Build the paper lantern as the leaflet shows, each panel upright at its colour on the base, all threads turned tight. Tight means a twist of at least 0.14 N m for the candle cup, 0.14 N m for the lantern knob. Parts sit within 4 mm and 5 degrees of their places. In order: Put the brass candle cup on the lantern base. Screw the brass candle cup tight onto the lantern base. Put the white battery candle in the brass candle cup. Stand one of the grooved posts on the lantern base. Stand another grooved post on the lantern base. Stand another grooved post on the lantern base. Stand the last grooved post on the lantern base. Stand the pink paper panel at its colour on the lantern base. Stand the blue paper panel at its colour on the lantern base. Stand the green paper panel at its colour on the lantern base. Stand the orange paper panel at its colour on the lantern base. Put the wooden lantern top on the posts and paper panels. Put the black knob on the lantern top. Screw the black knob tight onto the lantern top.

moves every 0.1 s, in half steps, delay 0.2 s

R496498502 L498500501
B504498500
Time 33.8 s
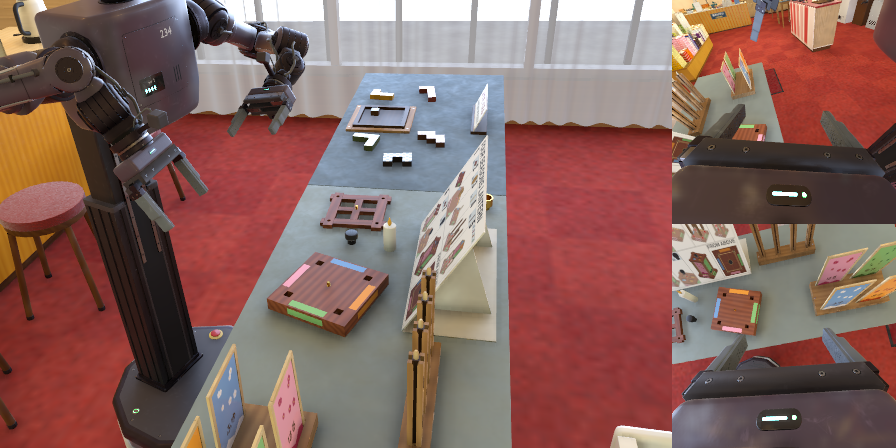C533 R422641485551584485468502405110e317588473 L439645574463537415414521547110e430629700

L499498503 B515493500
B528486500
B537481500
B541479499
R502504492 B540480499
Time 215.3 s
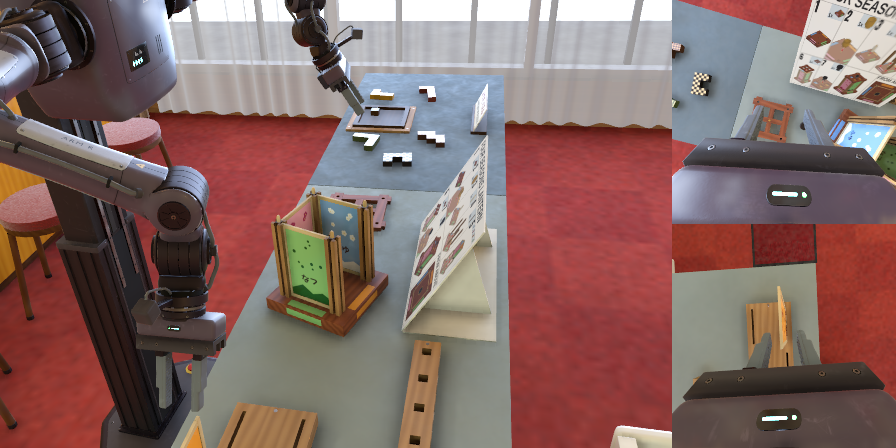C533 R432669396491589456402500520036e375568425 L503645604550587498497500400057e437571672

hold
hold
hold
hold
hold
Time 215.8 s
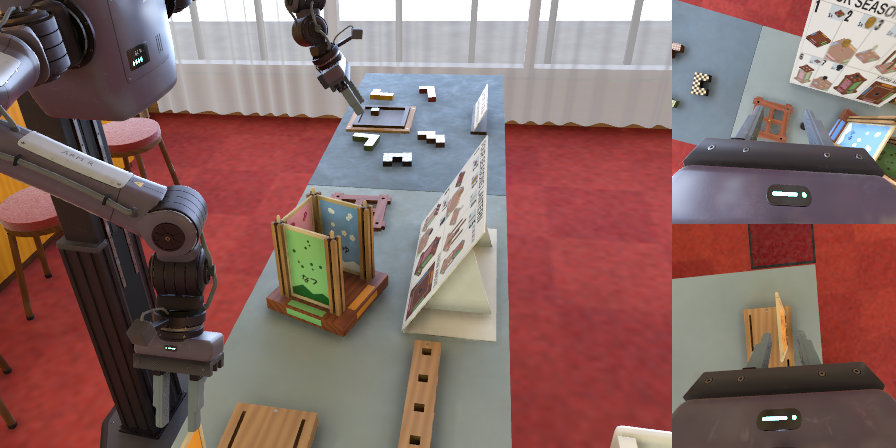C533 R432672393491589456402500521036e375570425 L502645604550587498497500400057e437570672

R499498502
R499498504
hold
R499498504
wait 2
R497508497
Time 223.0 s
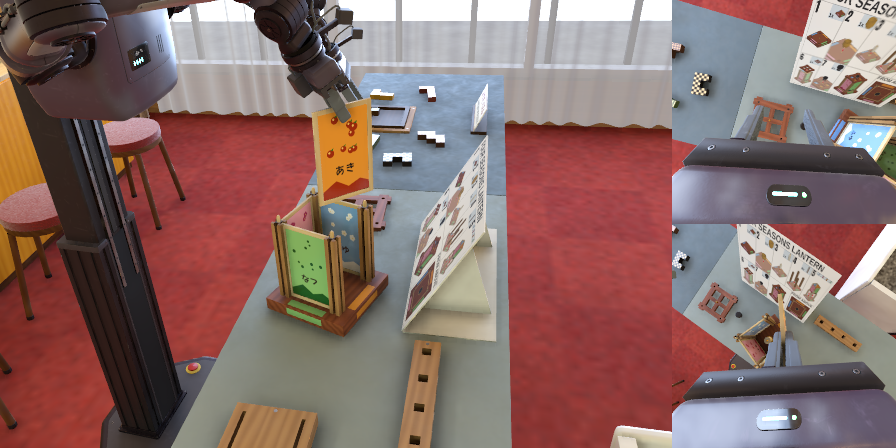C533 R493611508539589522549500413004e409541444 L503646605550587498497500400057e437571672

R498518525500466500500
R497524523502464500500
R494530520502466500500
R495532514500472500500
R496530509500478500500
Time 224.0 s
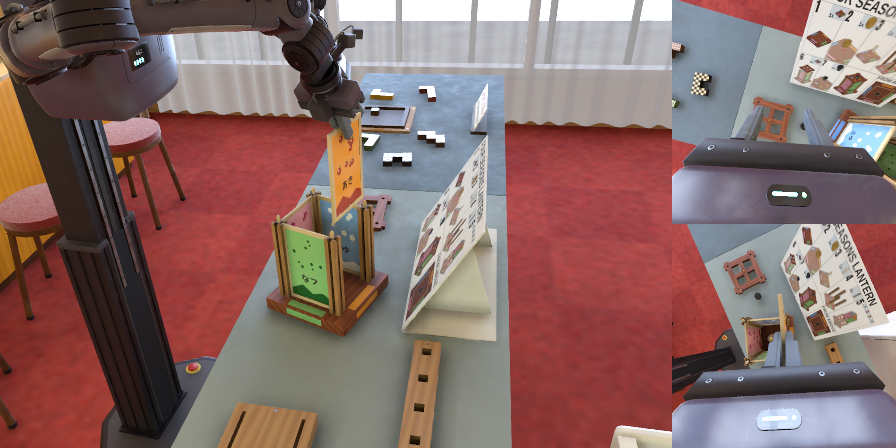C533 R493625519524589539585500448004e417547448 L503646605550587498497500400057e437571672

hold
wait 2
R497498497
R497498495
hold
hold
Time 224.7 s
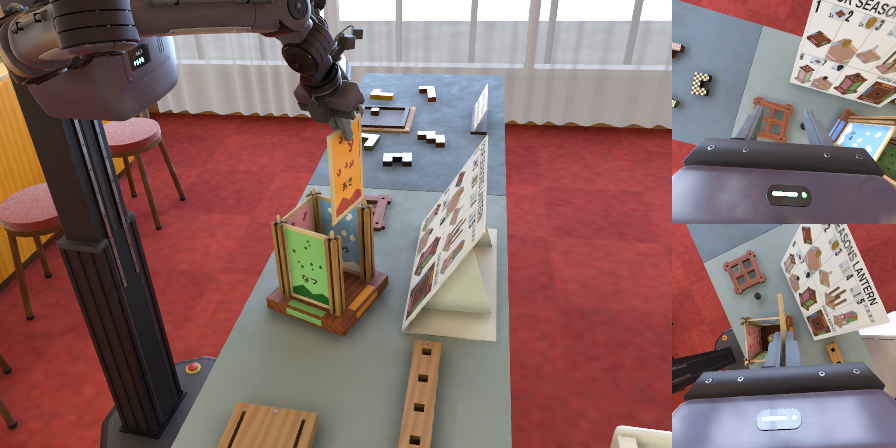C533 R493625519524589538585500447004e417547447 L503646605550587498497500400057e437571672

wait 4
R496502499
R495506497
R495510497500498500500
R495512497
R496514499
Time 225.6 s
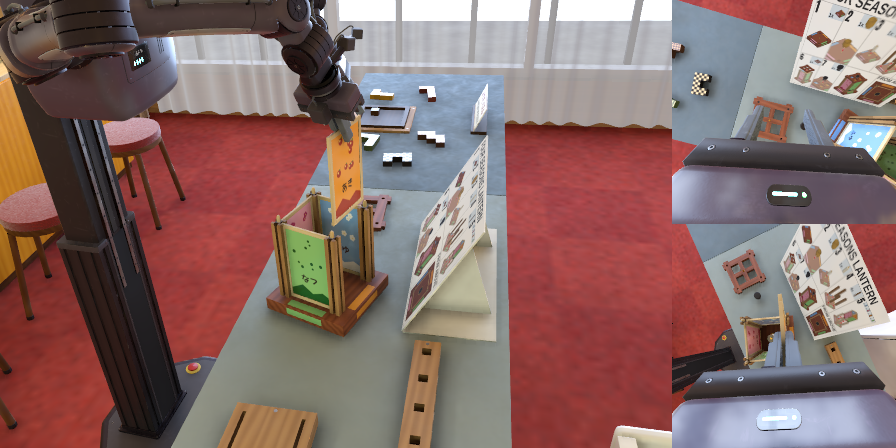C533 R493626519524589538585500447004e417547447 L503646605550587498497500400057e437571672

R498516499
R498516499
R496516499
R496516499
R498514499
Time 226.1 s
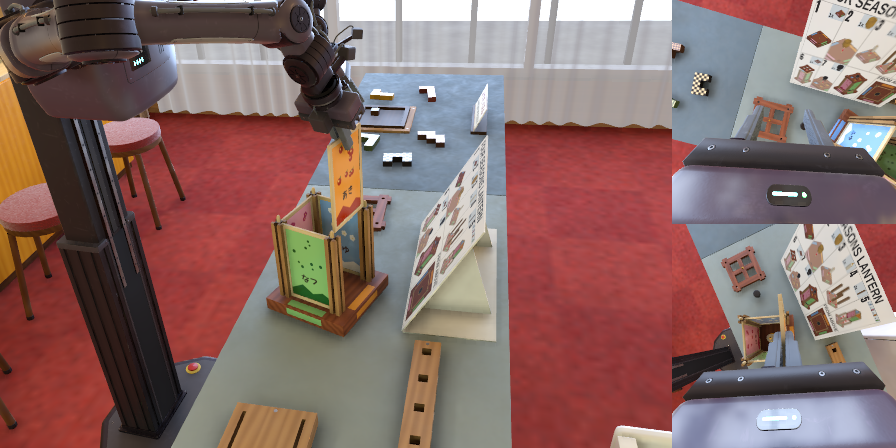C533 R493630519523589539585500448004e418549447 L503646605550587498497500400057e437571672

R497508497
hold
hold
hold
R496510499
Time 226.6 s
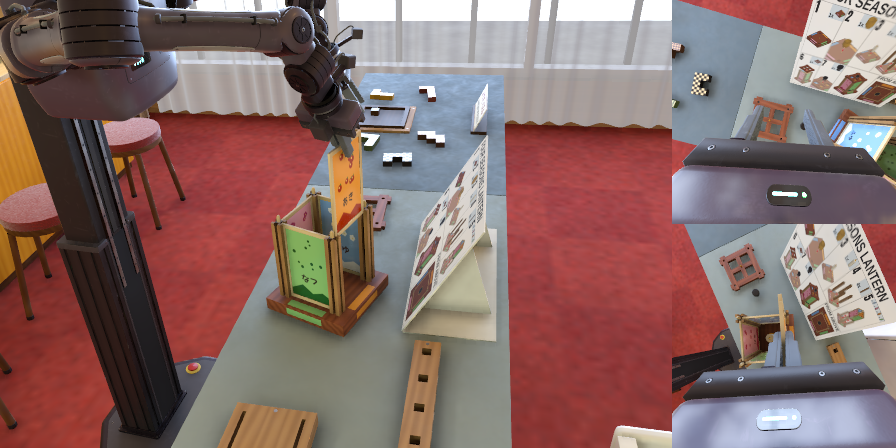C533 R493633519523589539585500448004e418551447 L503646605550587498497500400057e437571672

R498524499
R498548499
R498568499
R496582499
R498584499
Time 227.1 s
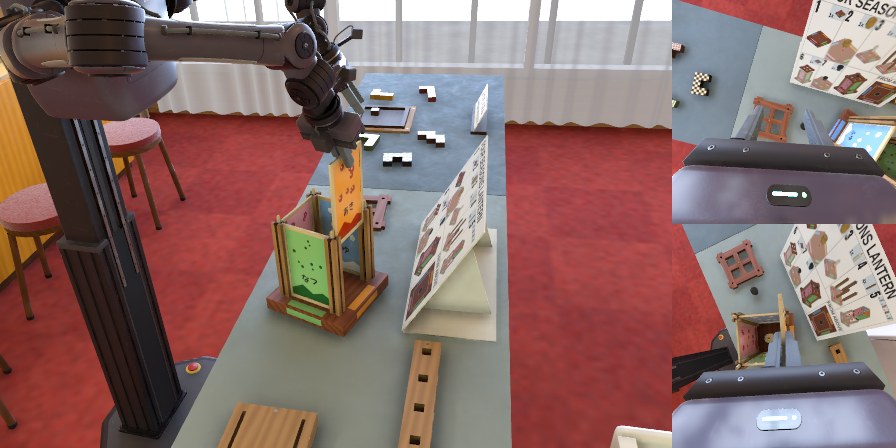C533 R493641519523589539585500448004e419554447 L503645605550587498497500400057e437571672

R498584499
R496584499
R496582499
R495578497
R498560499
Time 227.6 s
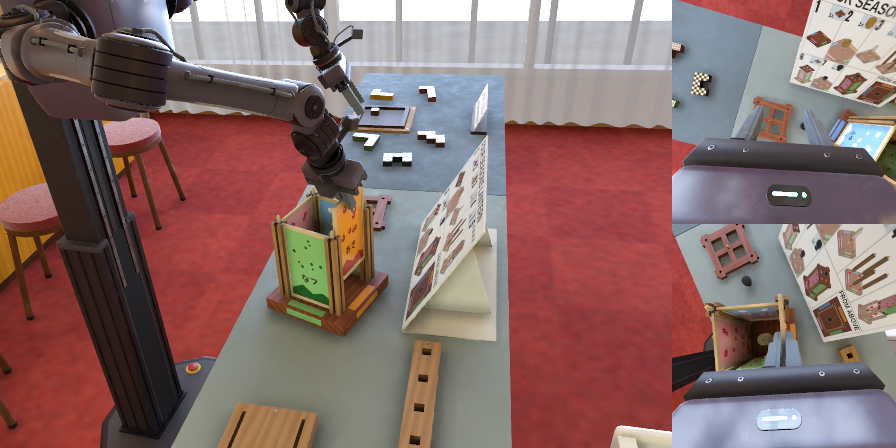C533 R493665519523589538585500448004e424566450 L503646605550587498497500400057e437571672

R498542499
R498526499
R496514499
hold
hold
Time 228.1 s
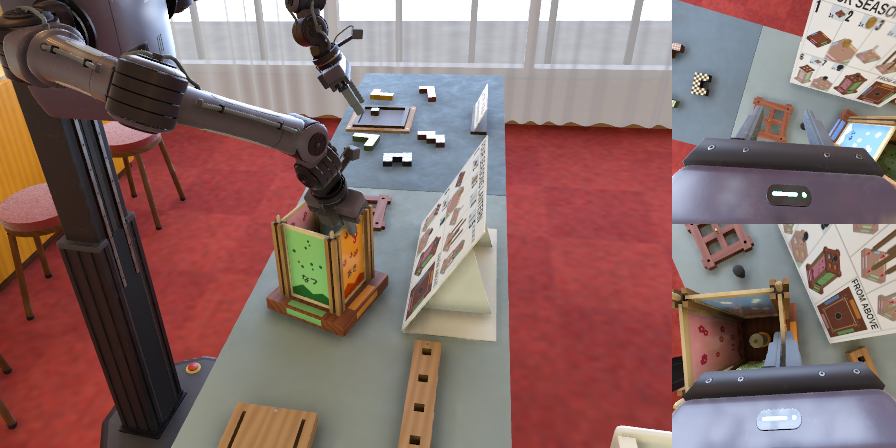C533 R493678519523589539585500448004e426575452 L503646605550587498497500400057e437571672

R498500499500500500532
hold
hold
hold
hold
hold
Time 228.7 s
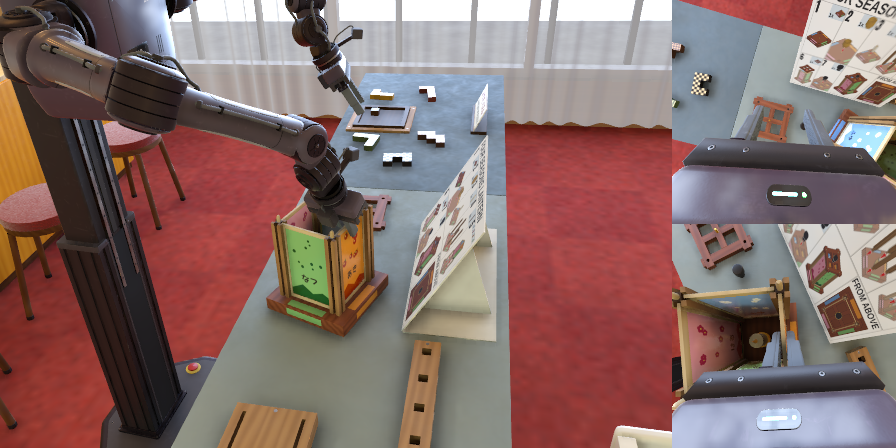C533 R493678519524589539585500448015e426575452 L503646605550587498497500400057e437571672

hold
hold
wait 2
R498490499 L497510503500500500487
R498480499 L493528506
R498460499 L486552512500504500500
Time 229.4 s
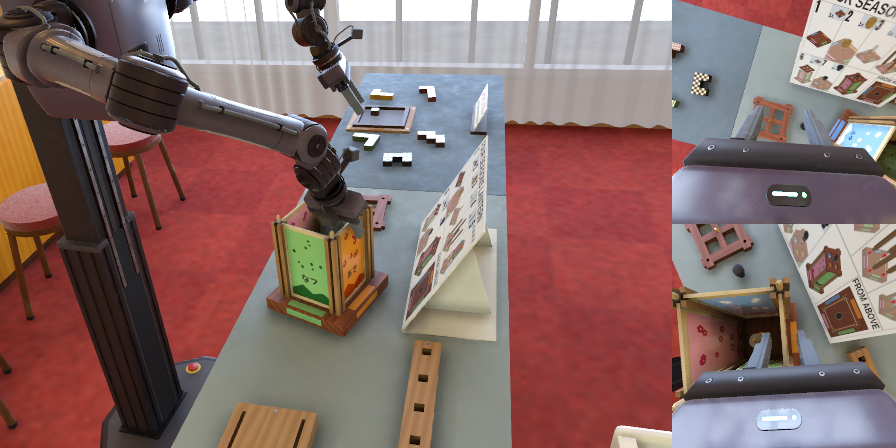C533 R493678519524589539585500448036e426575452 L503646605550587498497500400057e437571672

R495442497e494466493 L481574517500508502500
R499434486e491460488 L476590520501512504500
R502438473e486466485 L472600521501514504500
R507438453e481464482 L470604520500514502500
R513438435 L467602516499514502500
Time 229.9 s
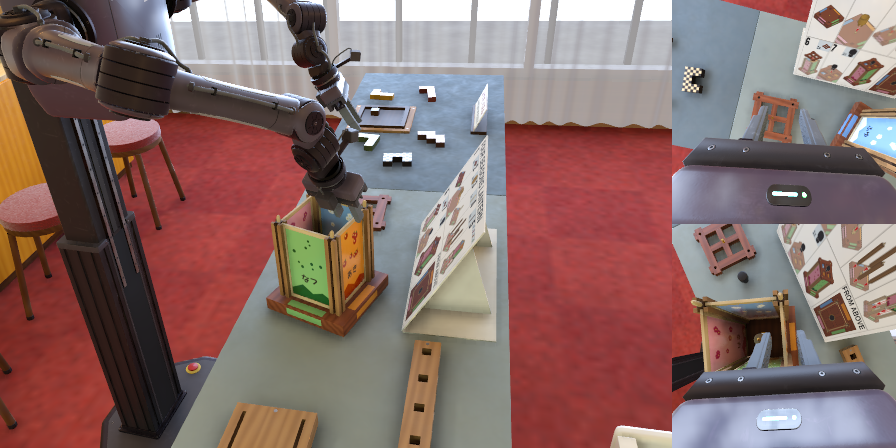C533 R493667518524589538585500448036e424568450 L500662608548588496492500400044e433573674

R520448419 L463602515499510502500
R522464410 L457602519500508502500
R526474405 L456598521
R528482405 L456592521
R526486403 L465578519
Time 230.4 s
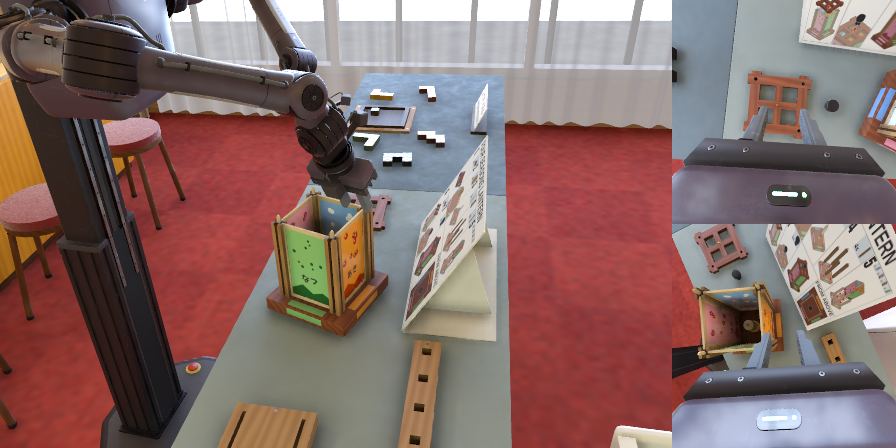C533 R498652500524589539585500448036e417560444 L491691614545589492481500402044e433579674

R526486401 L477562514
R526486401 L491538506
R524486404 L498520500
R520488413 L500506498
R517488426
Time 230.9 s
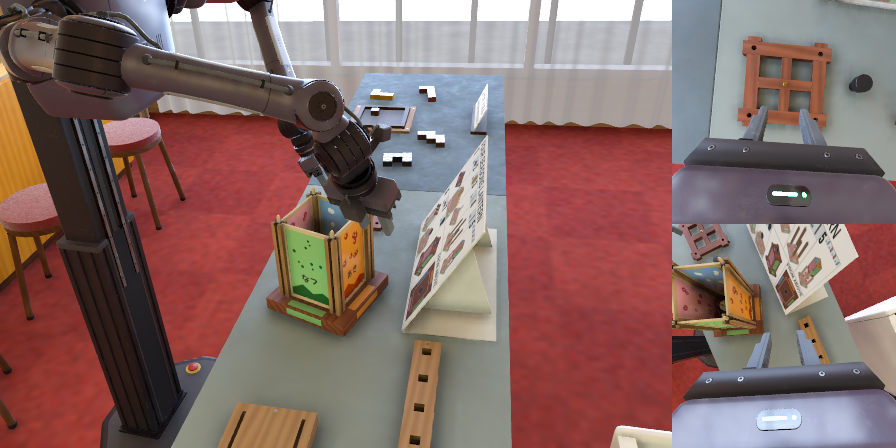C533 R506648473523589539585500448036e416558443 L484710619545589491481500402044e436587670

R510488448 L498498500
R505492468
R501496485
hold
R496498501
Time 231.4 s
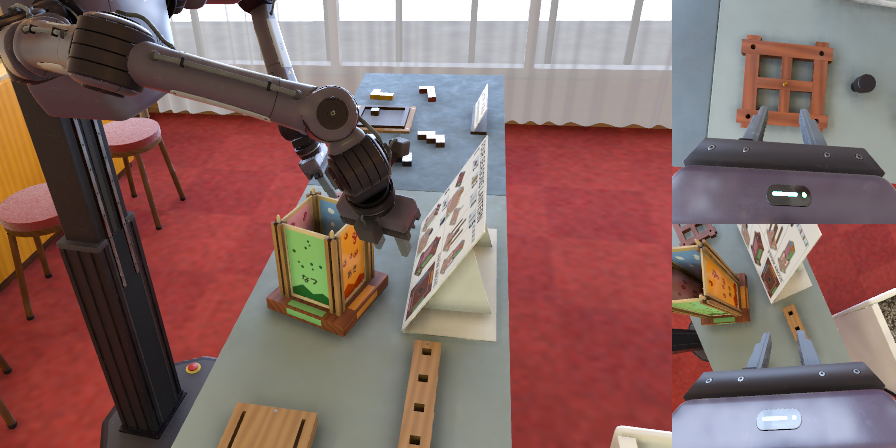C533 R511646455523589539585500448036e420559446 L484711618545589491481500402044e437587669

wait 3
R496500501 L498498499
hold
L498500499
L498500499
hold
hold
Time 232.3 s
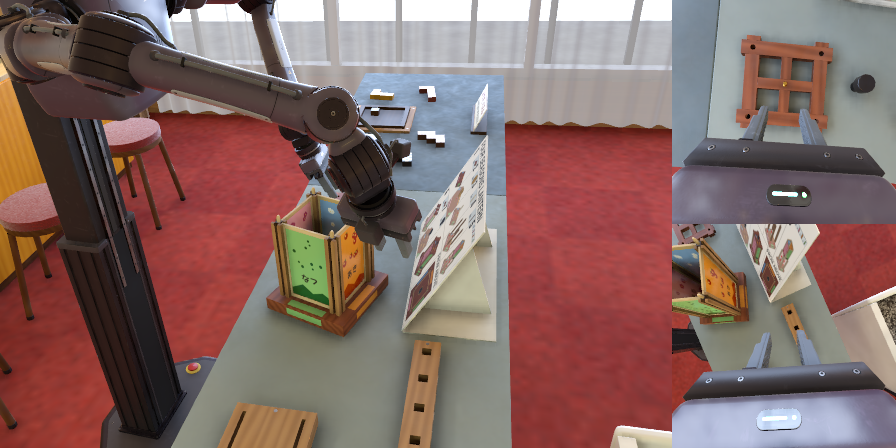C533 R511646455524589539585500448036e420559447 L484712618545589491481500402044e437588669

L504510499
L510522498
L517534496
L522540497
L517538496
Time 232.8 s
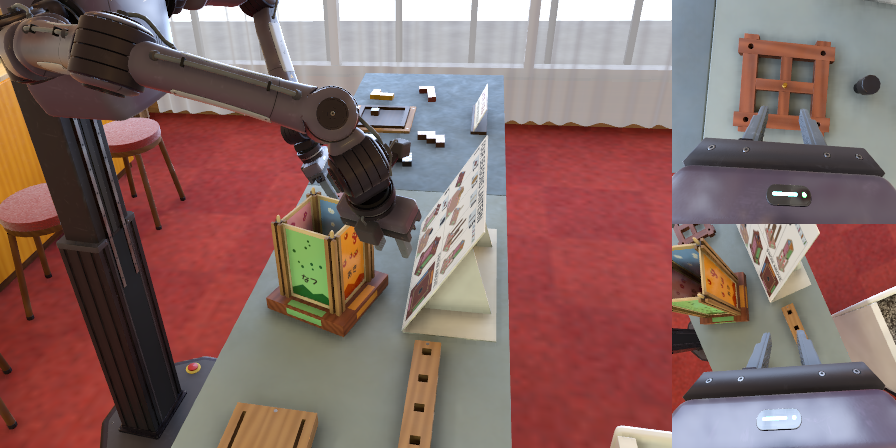C533 R511646455524589539585500448036e420559447 L486715618545589491481500402044e439589668

L514532497
L510522498500498500500
L506514499
hold
L500500500
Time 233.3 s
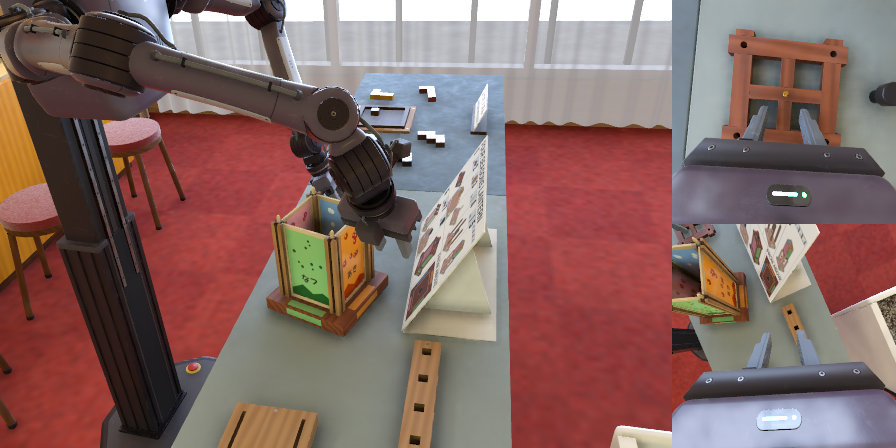C533 R511646455524589539585500448036e420559446 L490724617544589491482500402044e443596661

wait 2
L498498500500500500460
L498498500500500500460
L498498500500500500460
hold
L498498500500500500464
hold
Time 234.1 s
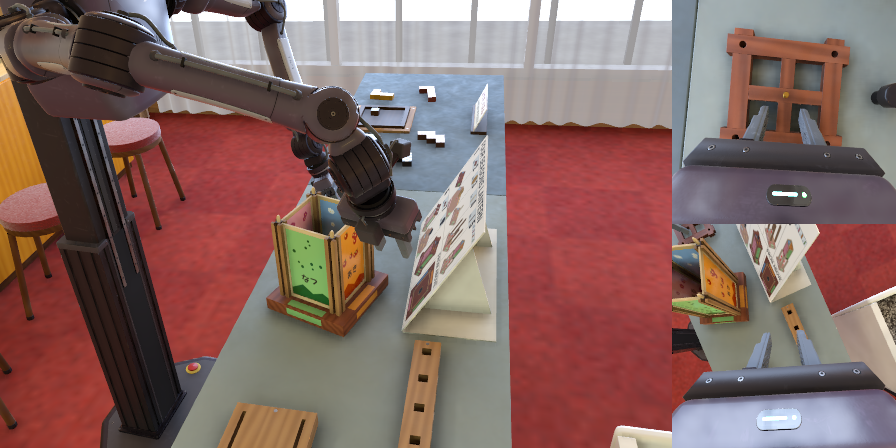C533 R511646455524589539585500448036e420559446 L491725617544589491482500402036e443597661

hold
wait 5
L498494499
L498482499
L498452490
L495422481
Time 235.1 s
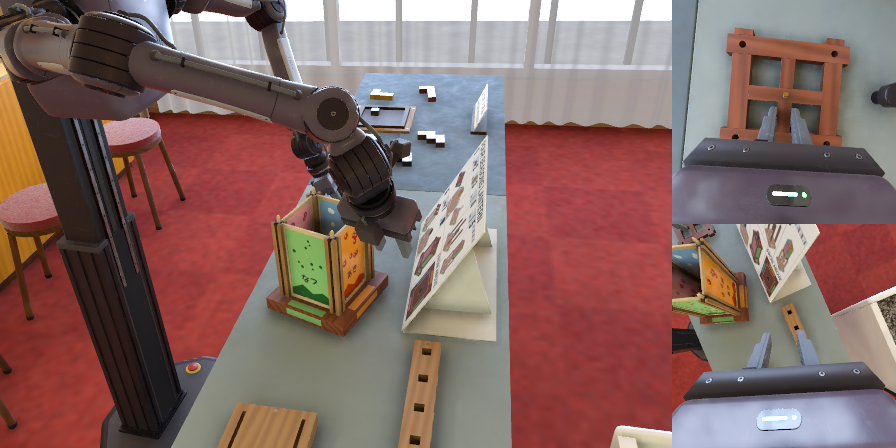C533 R511646455524589539585500448036e420559446 L491725617544589491482500402019e443597661

L492404465500504500500e492450527
L491400453500508500500
L488402443500510500500
L487406439500510500500
L487408437500510498500
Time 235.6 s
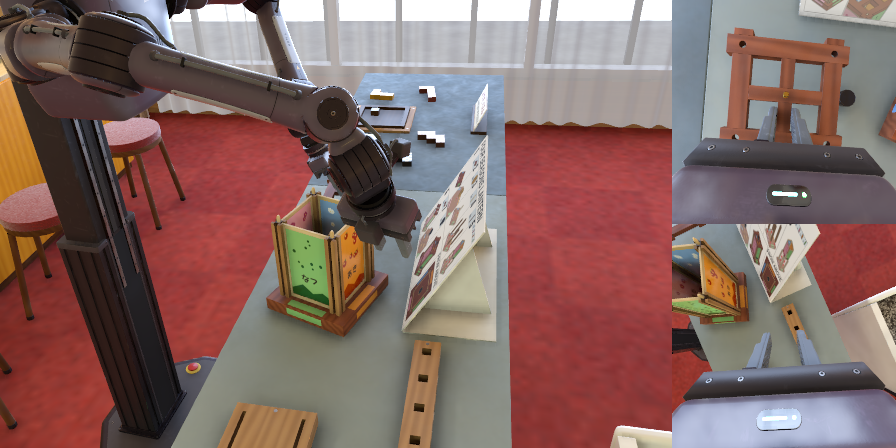C533 R511646455524589539585500448036e420559446 L490704610544589490479500402019e440586668

L486410433500508498500
L484414432500508500500
L483416430500508500500
L482418424500508500500
L483424420500508500500e562492450
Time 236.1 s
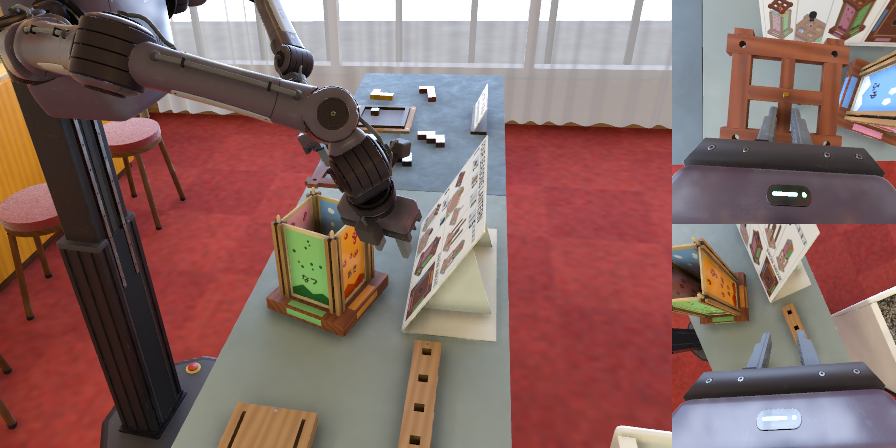C533 R511646455524589539585500448036e420559447 L486680593543589486470500404019e440580669

L482430416500510500500
L479434413500510500500
L476444407500508500500
L477456403500508500500e572490396
L477472396500510500500e566468381
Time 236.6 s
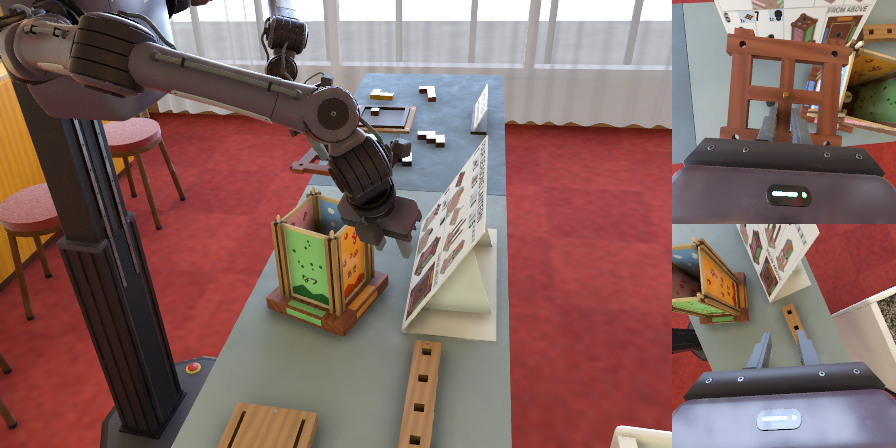C533 R511646455524589539585500448036e420559447 L481660571542589482462500407019e455579656

L476486393500512500500e557456377
L477506396500512500500e535480382
L477526405500512500500e523508400
L482538424500512498500e511528425
L488540449498508499500e503528454
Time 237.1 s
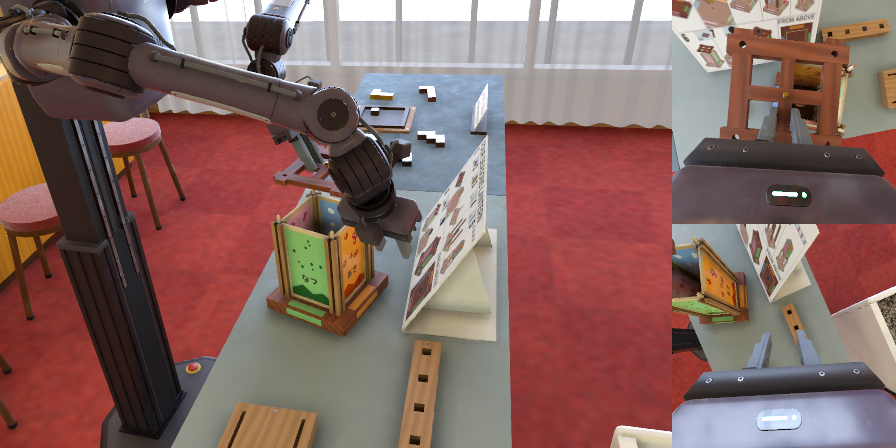C533 R511646455524589539585500448036e420559446 L476654542540589479454500411019e471572624

L492532475498504500500e501520477
L496518493e498516492
Le500506500
hold
hold
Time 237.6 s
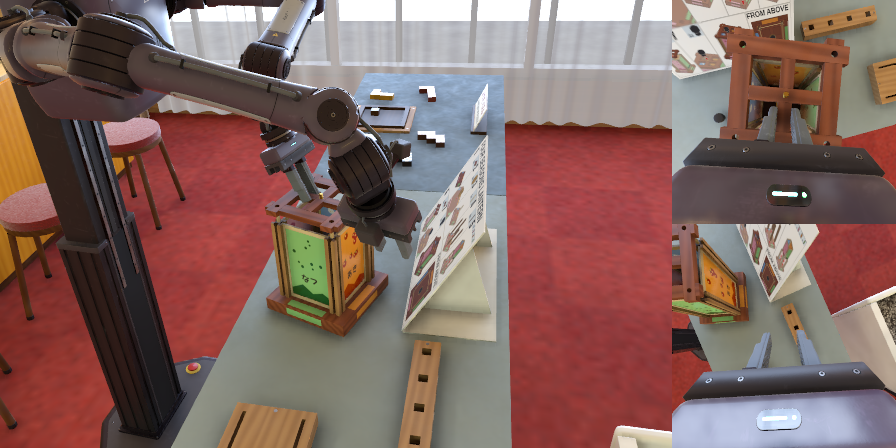C533 R511646455524589539585500448036e420559446 L473663529538589477448500415019e472578612

hold
L499498502
hold
L497498505
L498498507
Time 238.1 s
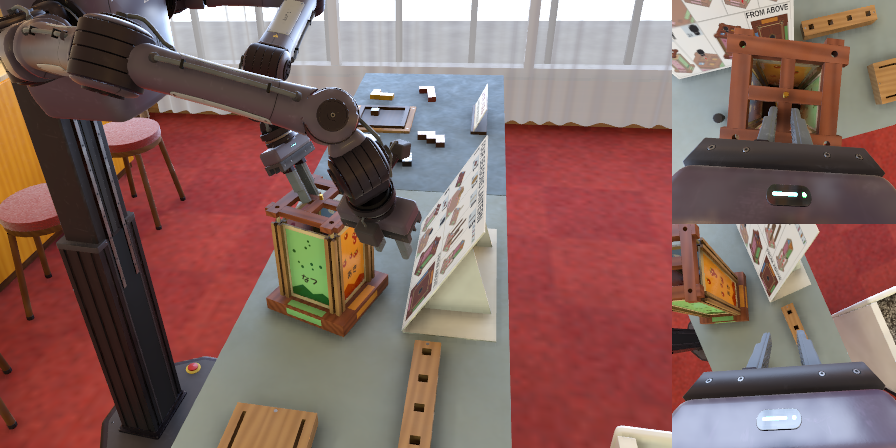C533 R511646454524589539585500448036e420559446 L473664529538589477448500415019e472578612

hold
hold
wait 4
L499500502500502498500
L497504503
L497508503
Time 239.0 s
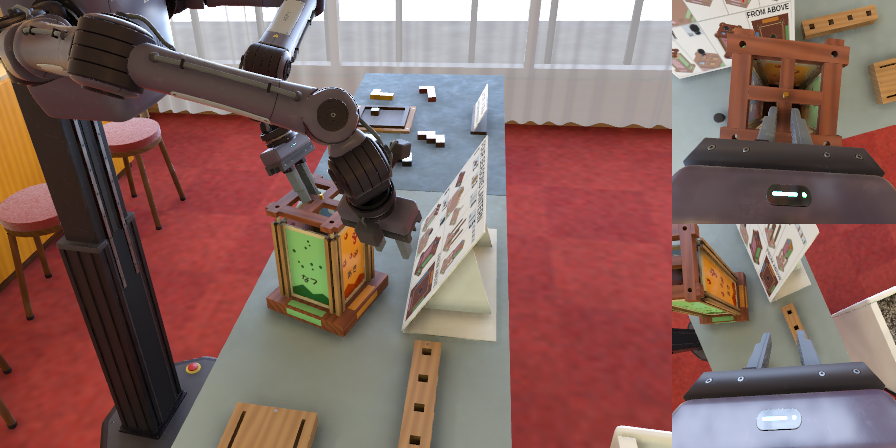C533 R511646454524589539585500448036e420559446 L473664530538589476448500415019e472578612

L499512502
L499514502
L497514503
L497512503
L499512502
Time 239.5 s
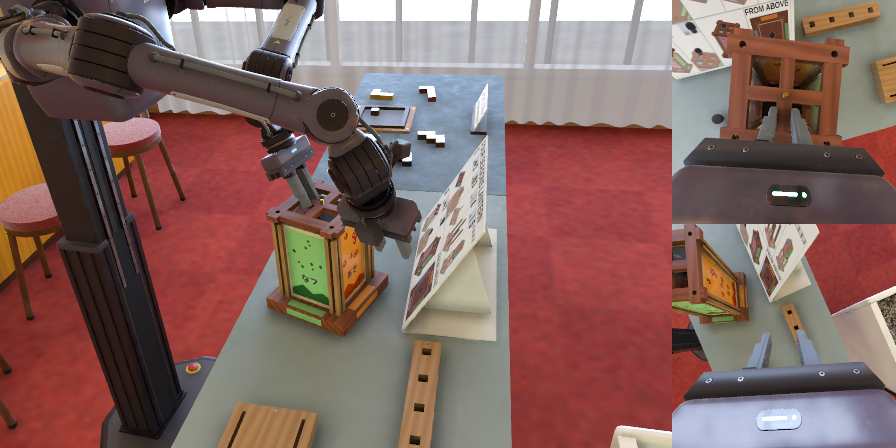C533 R511646454524589539585500448036e420559446 L473667530539589476447500415019e472579612

L499506502
hold
hold
L499500502500500500526
hold
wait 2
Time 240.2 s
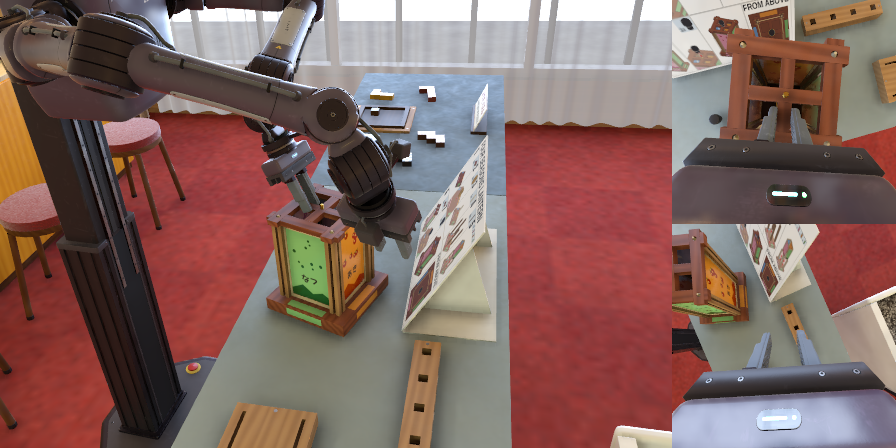C533 R511646455524589539585500448036e420559446 L474669530539589476447500415019e472581612

hold
hold
hold
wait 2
L497488503
L499478504
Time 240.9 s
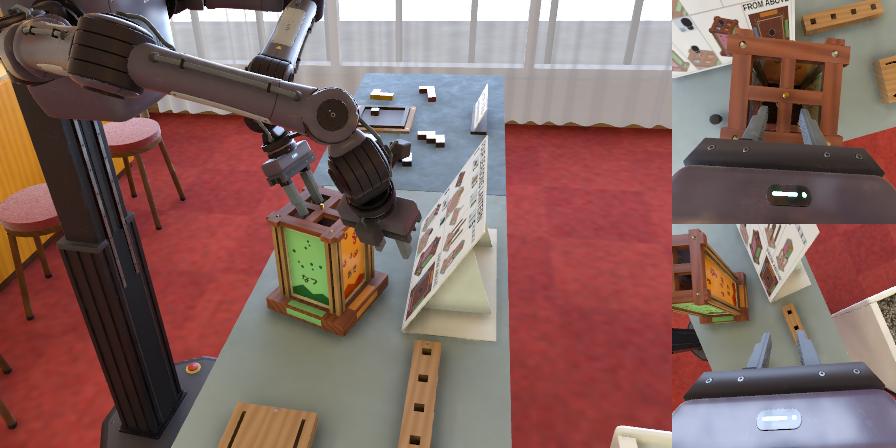C533 R511646455524589539585500448036e420559446 L473670530539589476447500415045e472581612

L499466504
L502456510500496502500
L508452525503486505500
L516452539504476509515e502458510
L521462555505470511500e504442516
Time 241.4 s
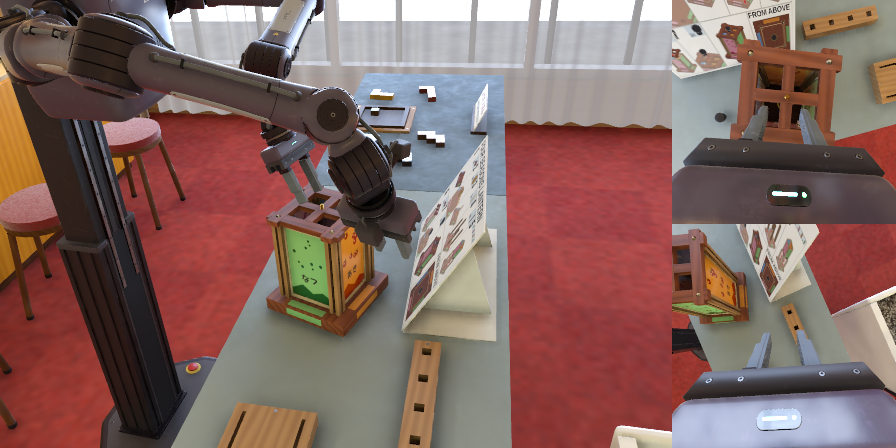C533 R511646454524589539585500448036e420559446 L474661531538590477449500414045e472578613

L528474565505466513500e499438521
L532490573506466515500e494452534
L535504576503468514500e493492547
L536524580503468514500
L534542582503468514500
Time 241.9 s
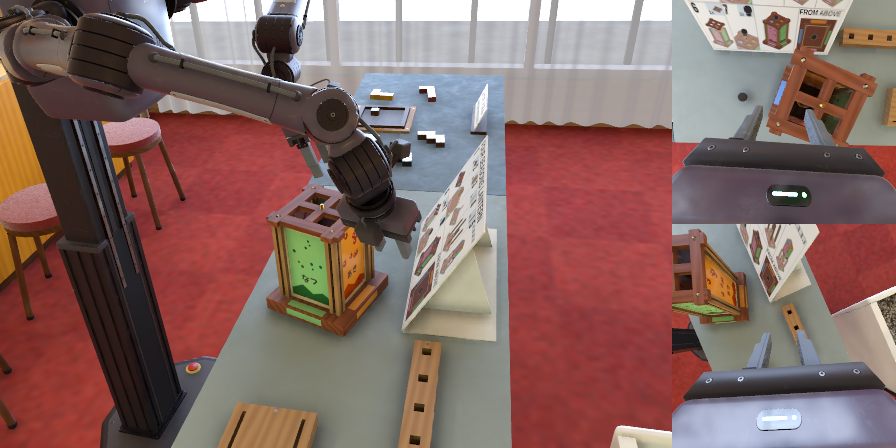C533 R511646454524589539585500448036e420559446 L482655547532595492477500403060e472564619

L533556576501468514500
L529566571499468515500
L523576562499468513500
L517584555499470513500
L512590549499470513500
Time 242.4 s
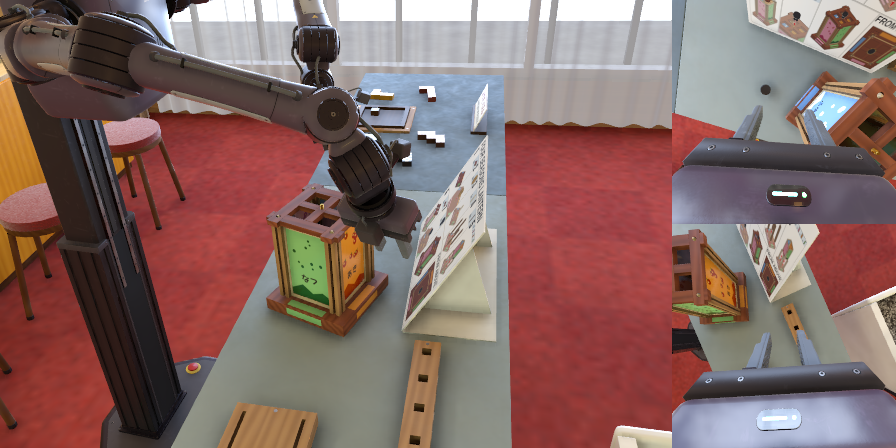C533 R511646455524589539585500448036e420559446 L491669567519598501507500400060e468571633

L506592542497468513500
L500592533495468514500e497544488
L497592523495468512500
L493582514494472510500
L492570508496478507500
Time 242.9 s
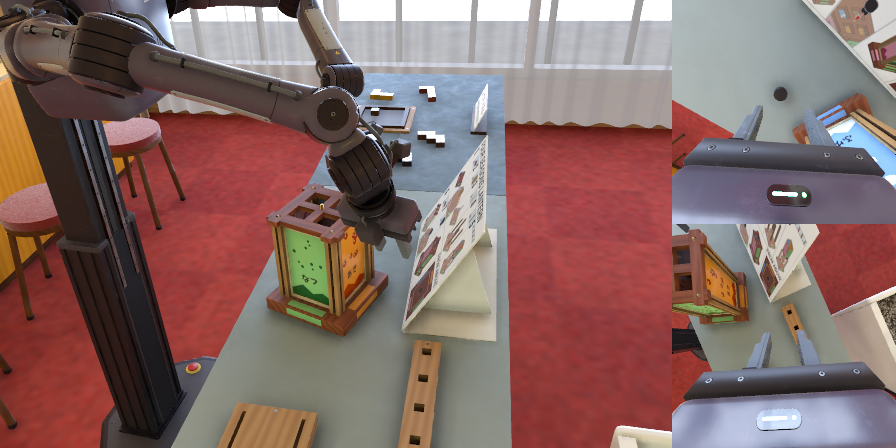C533 R511646455524589539585500448036e420559446 L494695579505600502537500407060e466583635

L495548503497488505500
L494528501499494502500
L496512501
hold
hold
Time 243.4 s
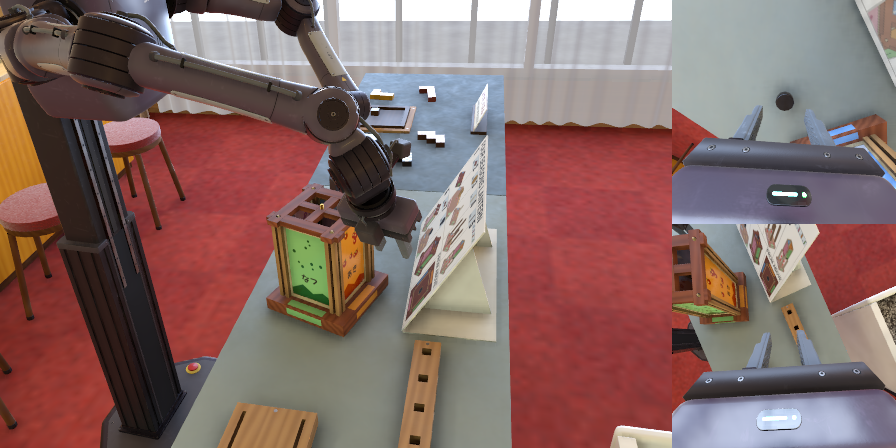C533 R511646455524589539585500448036e420559446 L492709580499600500550500413060e465593632

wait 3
L498498500
L498498499
hold
L498498500
hold
L499500502
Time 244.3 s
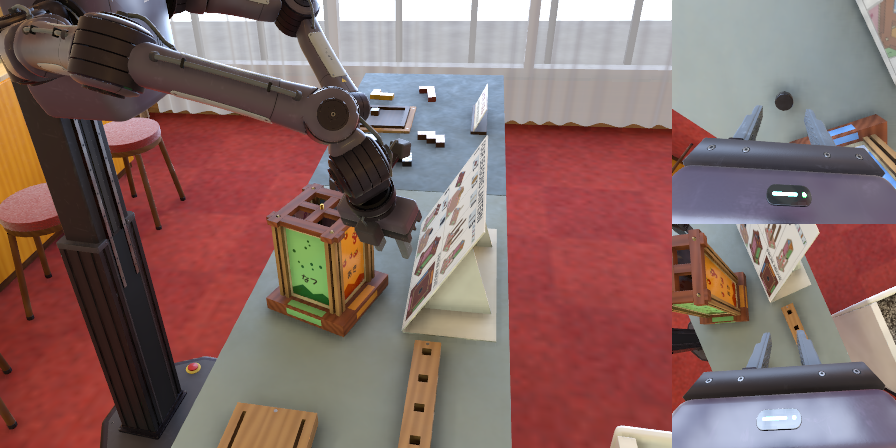C533 R511646455524589539585500448036e420559446 L493710580500600500550500413060e465593631

L499510502
L498524500
L498536500
L498542500
L498540500500500498500
L498534500
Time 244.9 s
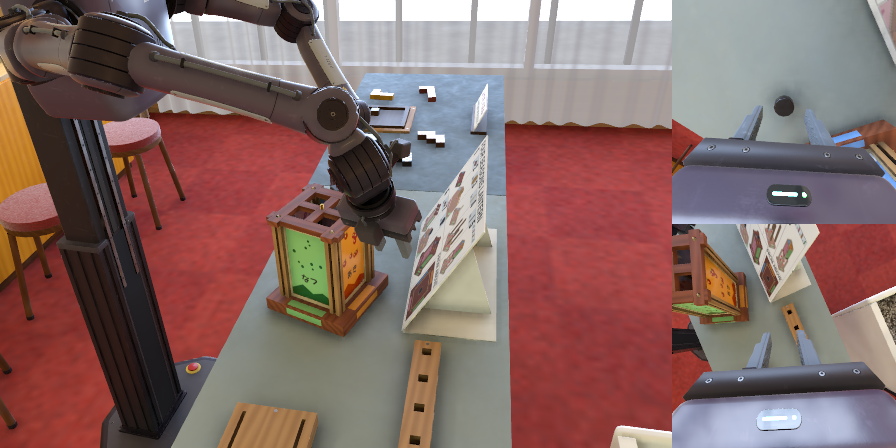C533 R511646455524589539585500448036e420559446 L493716580500600500550500413060e465596629

L498524500
L499514502
hold
hold
hold
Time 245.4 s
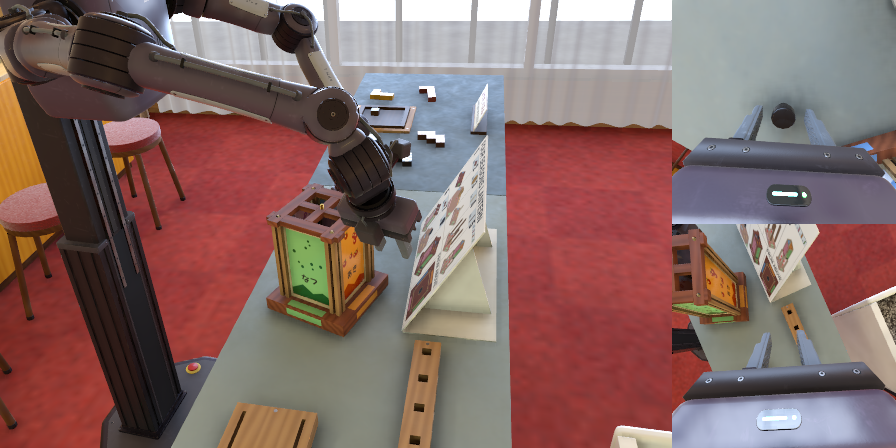C533 R511646455524589539585500448036e420559446 L493723580500600500550500413060e463601625

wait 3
L498498500500500500460
L498498500500500500460
L498498500500502500460
hold
L496498501500500500500
L496500501500498500460
L499500502500500500467
hold
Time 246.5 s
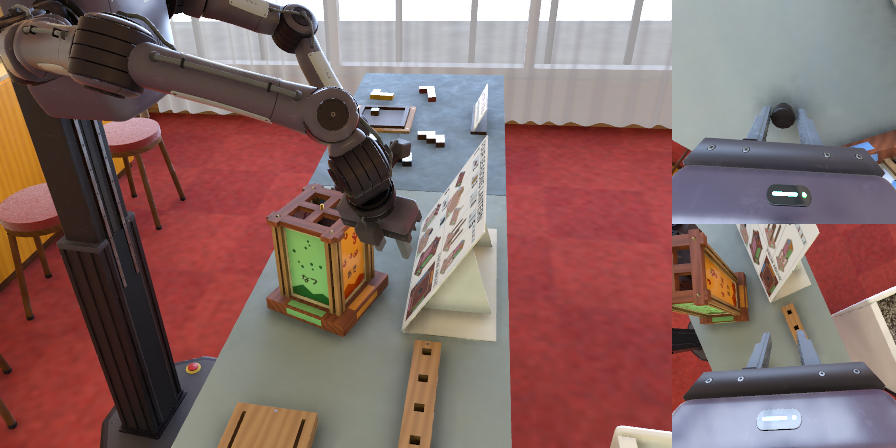C533 R511646455524589539585500448036e420559446 L493723579500600500549500413033e463601625

hold
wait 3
L499494502
L498484500500498500500
L497452495500494500500
L495420487500490500500e511458522
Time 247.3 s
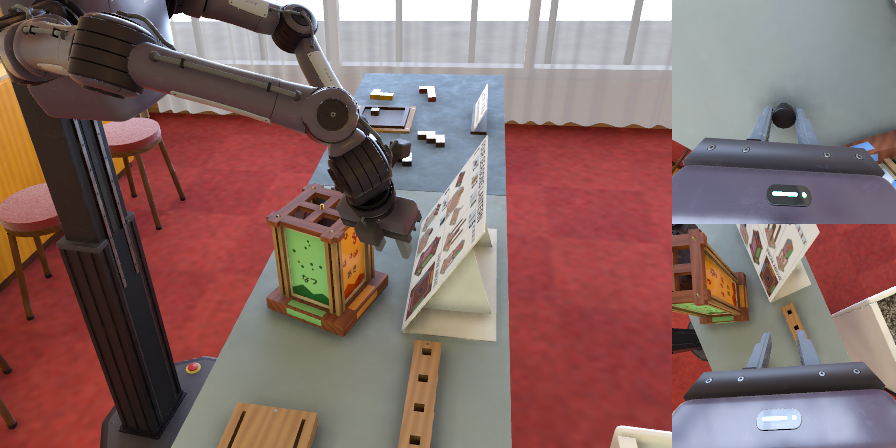C533 R511646455524589539585500448036e420559446 L493723580500600500549500413032e463601625

L493400479500482500500e513452520
L490396474500474500500e510458516
L489394470500474500500e509460510
L490396465500476502500
L491396461500476502500
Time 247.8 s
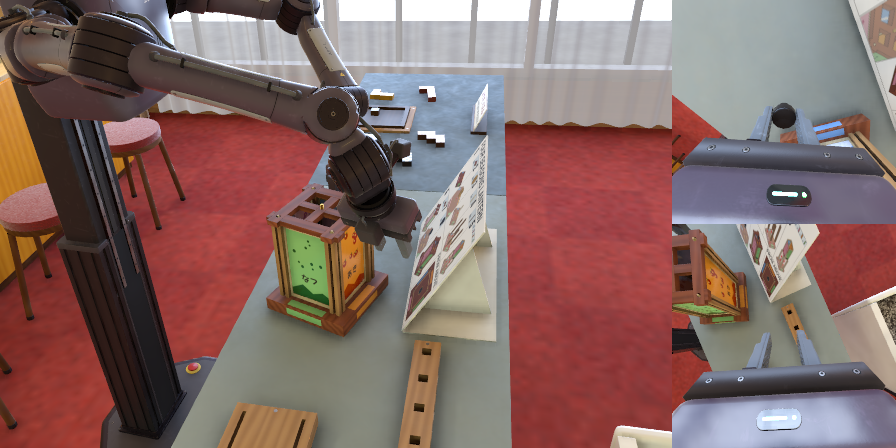C533 R511646455524589539585500448036e420559446 L492702575501600500561499421032e466591632

L488398458500478500500
L485400454500478500500e516456473
L483404448500478502500e522434456
L482410441500478502500e523420443
Re510506508 L479420431500476500500e517422432
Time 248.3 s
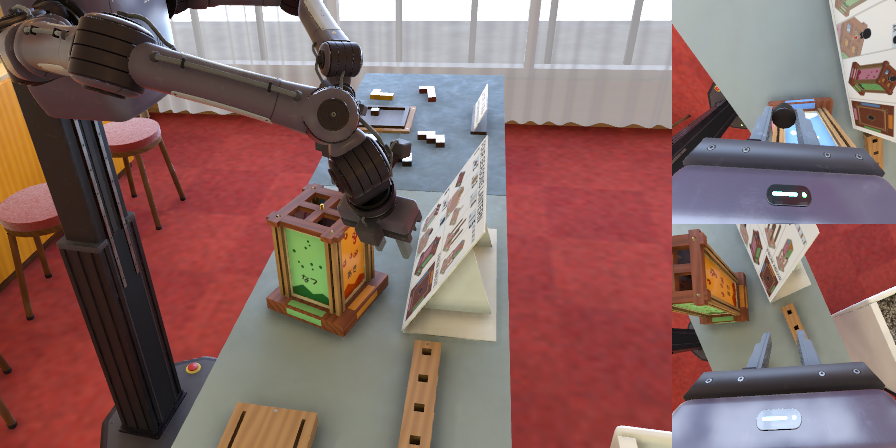C533 R511646455523589539585500448036e420559446 L489674564501600500577499436032e468580631

L476434419500474500500e511428417
L475454412500472500500e505436408
L474480410500472500500e499462403
L475502412500472500500e498500406
L479522429498476500500e497522427
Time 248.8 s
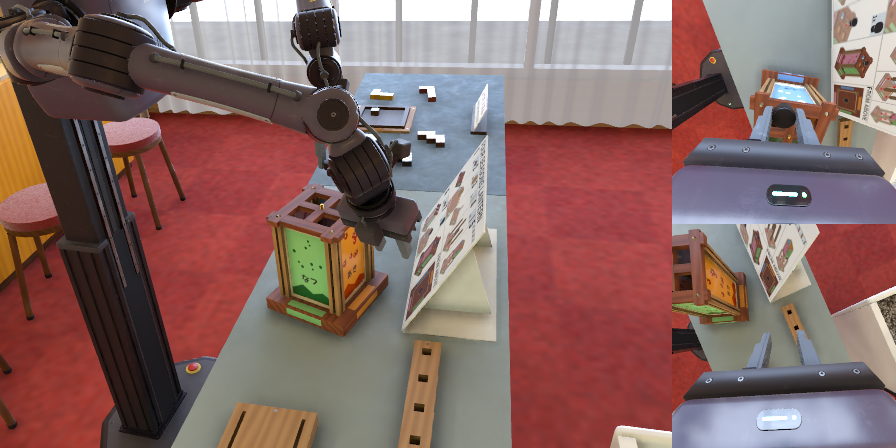C533 R511646455524589539585500448036e420559446 L484654544500600500590500456032e472559612

L484530452498482500500e498528447
L490524478
L494514493
L496508501
hold
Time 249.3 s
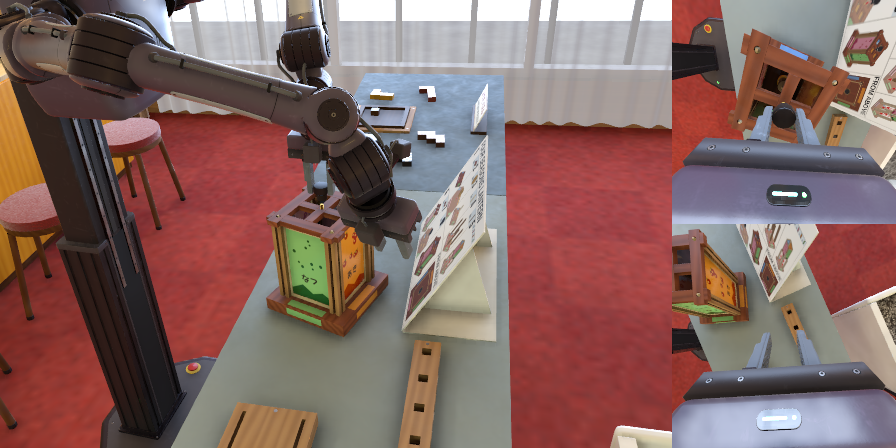C533 R511645454524589539585500448036e420558446 L479659526500600500596500473032e471562595

L499498502500498500500
hold
hold
hold
hold
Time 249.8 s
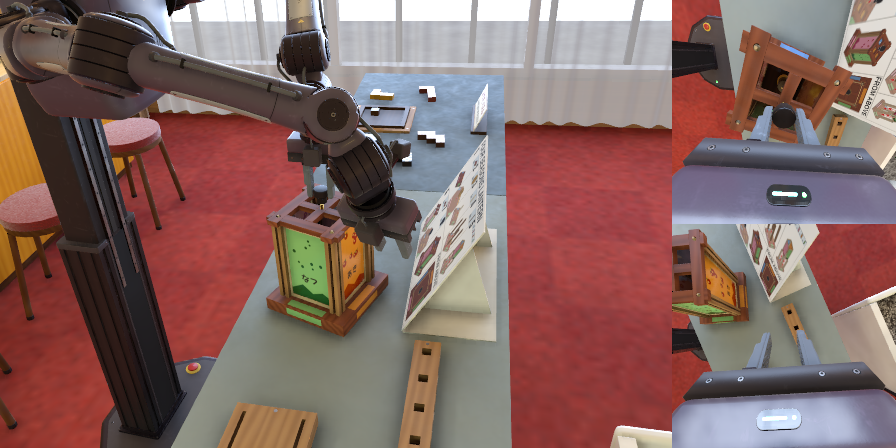C533 R511646454524589539585500448036e420559446 L479660526500600500597500474032e471563594

L498498507
hold
hold
hold
hold
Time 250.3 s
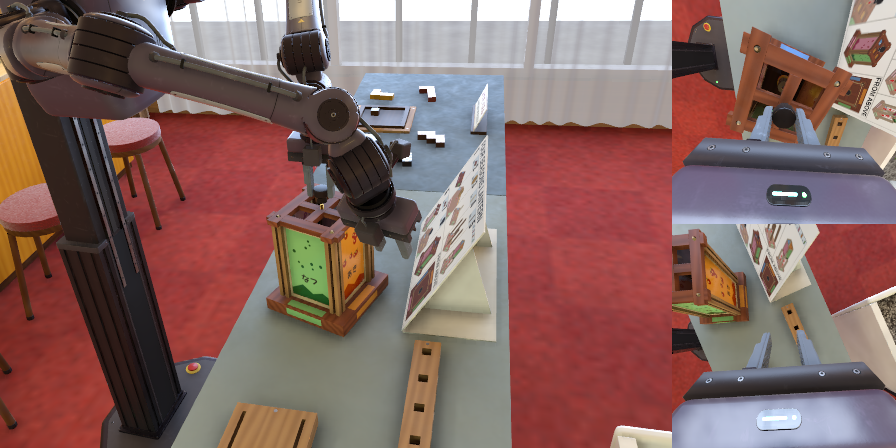C533 R511646455524589539585500448036e420559446 L479660526500600500597500474032e471563595

hold
hold
L497500505
hold
hold
L499498502
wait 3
L497500503
hold
L498502500
L498502500
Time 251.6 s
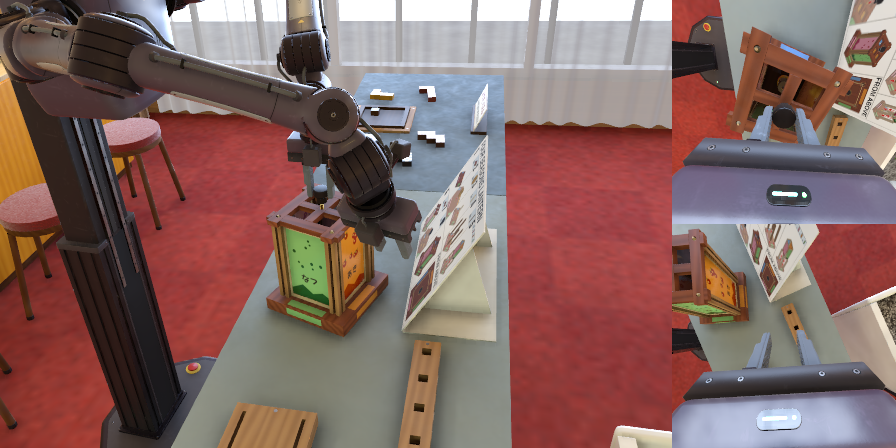C533 R511646454524589539585500448036e420559446 L479660526500600500597500474032e471563595

L498504500
L499508502
L499508504
L497508505
hold
